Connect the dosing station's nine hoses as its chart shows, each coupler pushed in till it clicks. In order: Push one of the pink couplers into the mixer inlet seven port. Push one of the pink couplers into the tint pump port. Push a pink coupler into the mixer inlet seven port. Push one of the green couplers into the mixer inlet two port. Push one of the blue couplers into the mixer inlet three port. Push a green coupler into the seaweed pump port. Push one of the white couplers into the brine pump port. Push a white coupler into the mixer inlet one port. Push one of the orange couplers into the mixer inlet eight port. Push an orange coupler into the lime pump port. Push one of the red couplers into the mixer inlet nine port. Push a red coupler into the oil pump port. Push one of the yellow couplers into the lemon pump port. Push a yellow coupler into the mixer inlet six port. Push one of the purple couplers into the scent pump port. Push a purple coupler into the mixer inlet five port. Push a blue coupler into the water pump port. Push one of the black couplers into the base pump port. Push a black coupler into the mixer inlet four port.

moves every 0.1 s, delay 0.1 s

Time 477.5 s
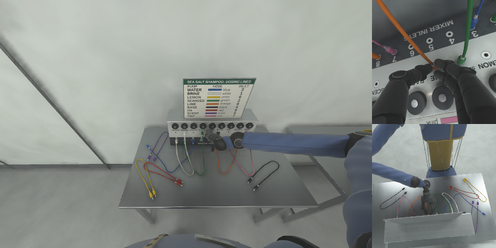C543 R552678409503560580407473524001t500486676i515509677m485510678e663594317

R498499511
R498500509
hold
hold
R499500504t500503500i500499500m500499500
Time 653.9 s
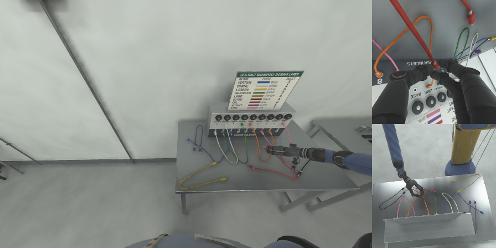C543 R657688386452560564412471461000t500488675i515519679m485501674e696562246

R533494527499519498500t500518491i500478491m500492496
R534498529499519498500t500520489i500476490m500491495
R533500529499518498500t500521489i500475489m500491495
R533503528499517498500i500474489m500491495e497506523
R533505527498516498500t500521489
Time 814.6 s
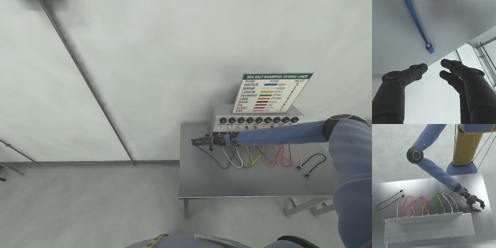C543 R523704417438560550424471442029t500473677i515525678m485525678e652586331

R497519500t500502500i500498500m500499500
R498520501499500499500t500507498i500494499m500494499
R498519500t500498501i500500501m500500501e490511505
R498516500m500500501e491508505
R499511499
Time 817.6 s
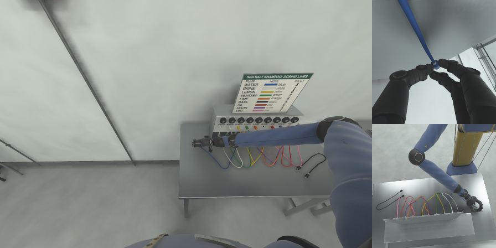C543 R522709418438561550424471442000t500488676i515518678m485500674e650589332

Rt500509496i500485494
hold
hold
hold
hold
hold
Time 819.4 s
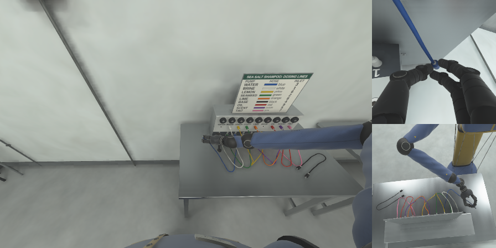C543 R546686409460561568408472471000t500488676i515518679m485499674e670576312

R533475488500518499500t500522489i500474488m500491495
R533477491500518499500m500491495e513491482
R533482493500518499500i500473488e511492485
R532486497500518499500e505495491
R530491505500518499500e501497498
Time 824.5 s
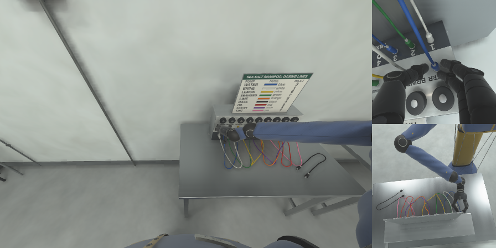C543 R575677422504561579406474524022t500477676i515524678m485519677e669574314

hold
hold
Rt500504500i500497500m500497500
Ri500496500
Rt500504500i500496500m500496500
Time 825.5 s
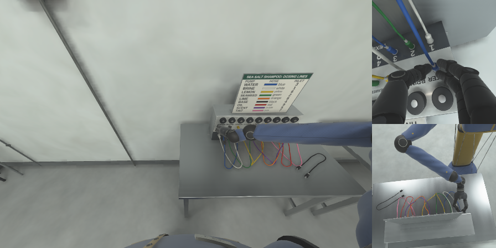C543 R574677422504560580406474524008t500484677i515515678m485514678e669574314

Ri500496500m500500501
Ri500496500m500501500
Ri500495500
Rt500503499i500498499m500497499
Rt500506498i500497498m500495498
Rt500505498m500496499
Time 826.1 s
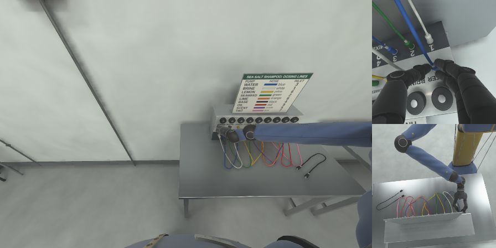C543 R574677422504560580406474524005t500482676i515509678m485512678e669574314

Ri500498499
R499498501t500503499m500496499
R499498503
R499499505m500497499
R499499507
R499499508
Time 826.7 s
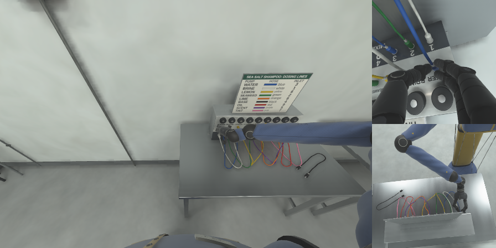C543 R574677423504561579406474524003t500484676i515508677m485511677e669574315

R499499509
R499499511
R499499512e498498504
Re498497504
R500499508501500500500
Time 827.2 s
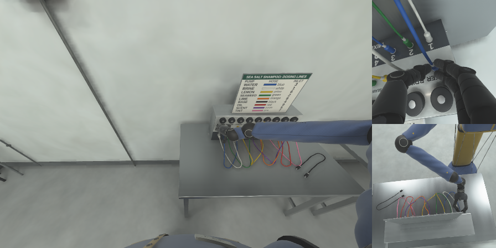C543 R574677425504561579406474524003t500483675i515508676m485510677e668574317

hold
hold
R500499505t500503500m500499500
R500499502t500501500
R499499500t500499500i500501500m500501500
R499499499t500497500i500502500m500502500
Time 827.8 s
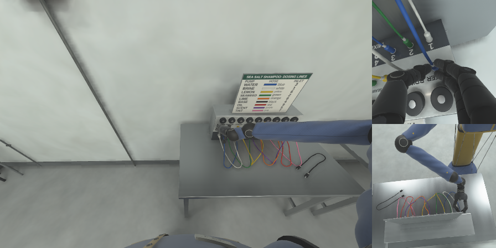C543 R574677424504561579406474524004t500483675i515509677m485511677e669574316

R499499498t500496500i500504500m500504500
R499499497t500495500i500505500m500505500
R499497493t500491501i500515501m500511500
R499495489t500494501m500510501
R499494484t500498501i500509501
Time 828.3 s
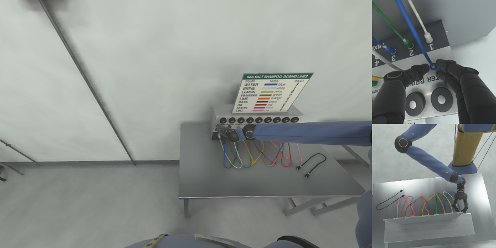C543 R574677422504560580406474524016t500477676i515515677m485517677e669574314

R499492480500499500500i500502501m500503501
R500484475500497500500e514490482
R504478473500495500500t500501500
R509481473500490500500
R515488474500485501500
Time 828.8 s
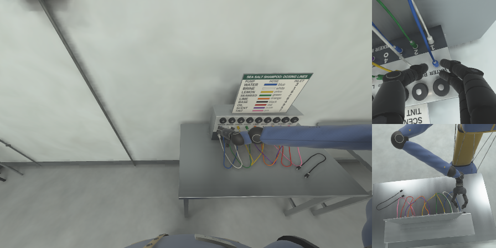C543 R575671411500560580406474520026t500475676i515523678m485524678e675571306

R520493477500483501500
R521496481500483501500
R519498483500483501500
R519499483500483500500
R520499482500483500500i500501500
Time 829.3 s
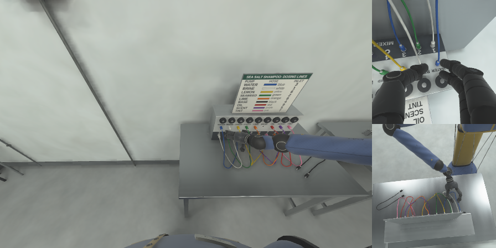C543 R585668399475560576404473490025t500475676i515523678m485524678e690565276

R519498483500483501500
R514498487500486501500
R508499493500490501500
R503499497499494500500
R500499499
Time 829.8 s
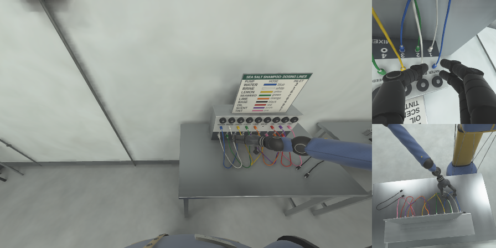C543 R592667393457560568410473467026t500475676i515524678m485524678e693562264

R498499499500500500500
hold
hold
hold
hold
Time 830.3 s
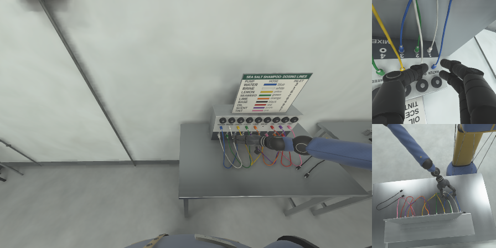C543 R592667392457560567410473466026t500475676i515524678m485524678e693562264

B500499500
B501496500
B501491500
B501487500
R501499499 B502483500
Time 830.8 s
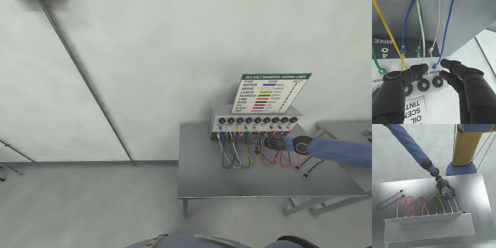C543 R593667392457560567410473466026t500475676i515524678m485524678e693562264

B503479500
B504475500
B504471501
B504468501
B504465500
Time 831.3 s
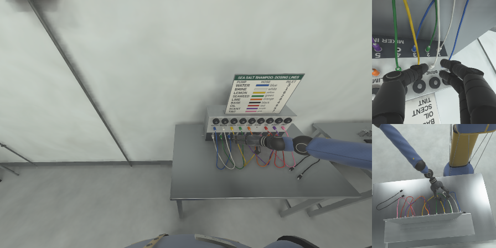C543 R592667393457560567410473466026t500475676i515524678m485524678e692562263

B505462500
B505460500
B505459500
B506458500
B506457500
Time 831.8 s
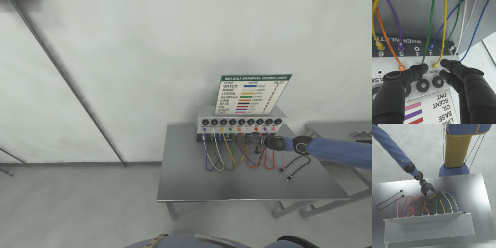C543 R592667393457560567410473466026t500475676i515524678m485524678e691562263

B506456501
B506457501
B505458500
B505459500
B505460500
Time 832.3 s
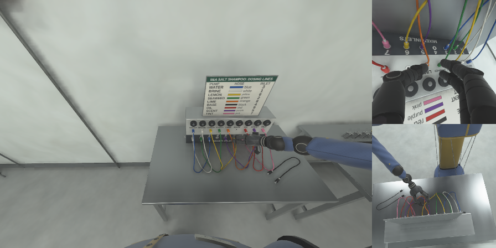C543 R592667392457560567410473466026t500475676i515524678m485524678e691562263

B505462500
B505465500
B504468500
B503471501
B503474501
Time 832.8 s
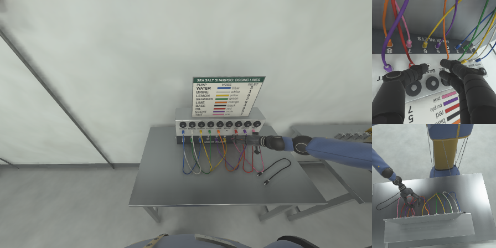C543 R591668392457560567410473466026t500475676i515524678m485524678e691562263

B503478500
B502483500
B502487500
B501491500
hold
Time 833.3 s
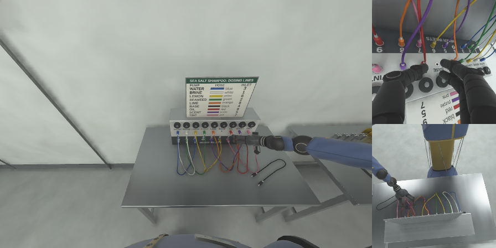C543 R591667392457560567410473466026t500475676i515524678m485524678e692562264

hold
hold
hold
hold
R502499498500496500500
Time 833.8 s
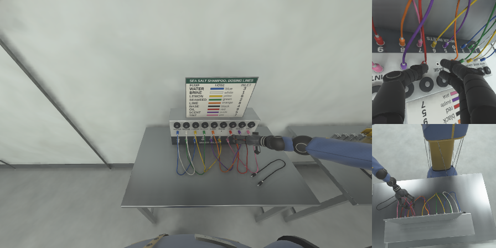C543 R592667393457560567410473466026t500475676i515524678m485524678e693562264

R503498496500491500500
R508497492500487500500
R513497488500484500500
R517497485500483500500
R518497485499482500500
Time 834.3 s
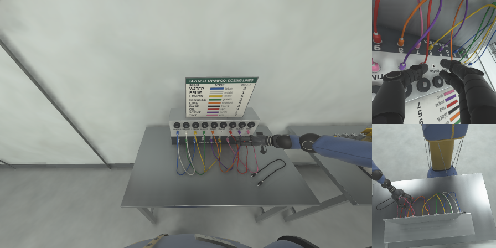C543 R597667388442560555421473445026t500475676i515524678m485524678e694561258

R519499484499482501500
R519501483499482501500
R520504481499482500500
R520506481499482500500
R521508481499482500500
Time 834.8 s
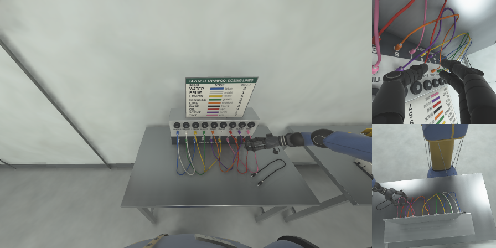C543 R608669378427560533443472423026t500475676i515524678m485524678e695560255

R521510481499482500500
R521513480499481500500
R521516480499481500500
R521519480499482499500e494500531
R521521480499482499500e491500535
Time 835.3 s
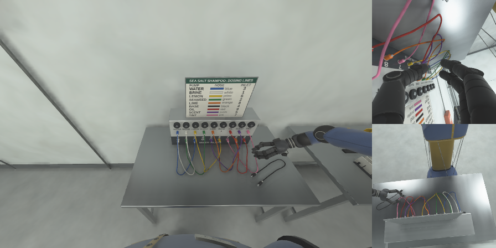C543 R618676368420560509468471410026t500475676i515524678m485524678e693560261

R521523480500481499500e489500541
R521526480499481500500e485503547
R520529482499482499500e484509550
R518533483499482499500e479516552
R514536488499482499500e473520559
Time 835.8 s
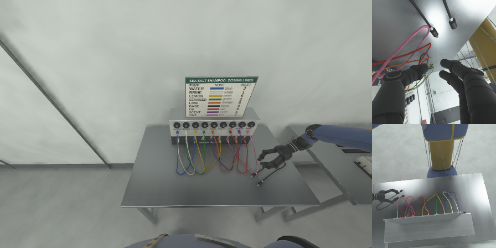C543 R630691357422560483499472404026t500475676i515524678m485524678e688562280

R509536494499484499500e470523561
R504528500499488499500e471521550
R500519501500492499500e478516535
R498509500
R499502498500498499500
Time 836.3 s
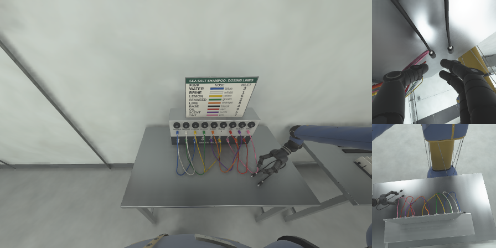C543 R635706354427559467519471406026t500475676i515524678m485524678e677571301

R499499498
hold
hold
hold
R502503501
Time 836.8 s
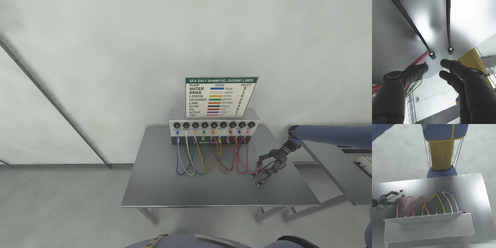C543 R635707355427560466520471406026t500475676i515524678m485524678e676571304

R505509503
R506514503
R504517502
R501517501
R497514499
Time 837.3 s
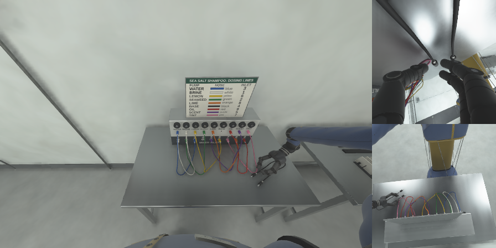C543 R637714357427560466520470407026t500475676i515524678m485524678e672575309

R493508495
R490503492
R487503489t500498501
R485503489
R484503489t500498502
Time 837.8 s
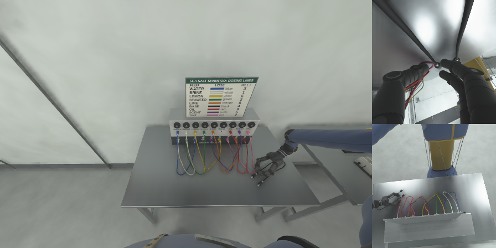C543 R634716356427560467520472406025t500476676i515524678m485524678e673578307

R485503488t500498502
R486503488t500498502
R488504489
R490504490t500499501
R493505491
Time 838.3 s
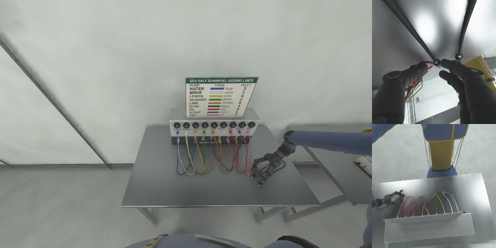C543 R628716353427560468519473406027t500474677i515524678m485524678e676578302

hold
Rt500501501
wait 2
Rt500502500
hold
R496503492i500495500m500495500
R497500493
R500497494497498499500t500502500i500499500m500499500
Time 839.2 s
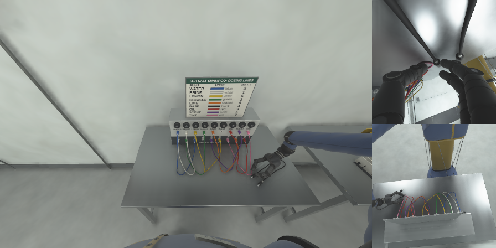C543 R627715353427560468519473406026t500473677i515522678m485522678e677577301

R504494497497497499500t500510497i500496498m500495498
R508492501498497499500t500503499i500499500m500499500
R512492504498496499500t500508497i500494498m500493498
R514496505499496499500t500501501i500500501m500500501
R512501506500496500500t500504499i500498499m500497499
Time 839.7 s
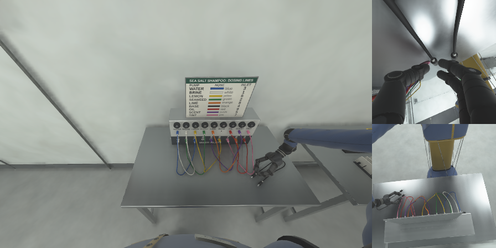C543 R631713353429560464523471407016t500479676i515518677m485518678e674575306

R509506504t500499501i500502501m500503501e482513523
R504509502t500499501e485517517
R500508496e491515509
R498503491e497508503
R498500487e502504498
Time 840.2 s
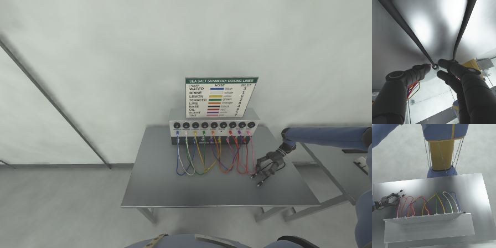C543 R636717355430560461526471408015t500480676i515518678m485518678e669580312

R498498486e504501496
R499498486e504501496
R499498487e503502496
R498499490t500495500i500505500m500505500e500504500
R498499495e497504505
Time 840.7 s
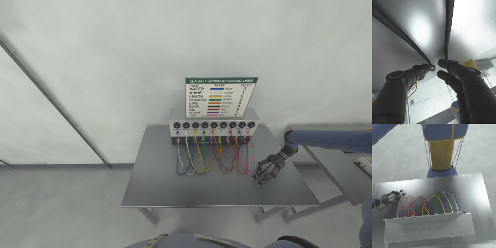C543 R635717349430560461526471408016t500480677i515518678m485518678e673578307

R498499500e495504508
R498499501e495505509
R498499501t500497501e495505508
Rt500497501e496506507
Rt500496501
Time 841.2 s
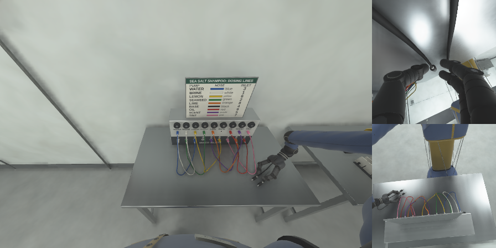C543 R635717349430560461526471408023t500477676i515523678m485523678e673579306

hold
R499499498
R498497498t500496501
R497492498t500496501
R493489496500501500500t500497501
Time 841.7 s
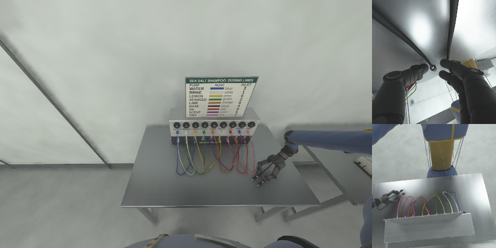C543 R635717349430560461526471408025t500475676i515523678m485523678e674578306

R487489493500502500500
R482492491500502500500
R480496491500503500500t500501500
R482502493
R488508496
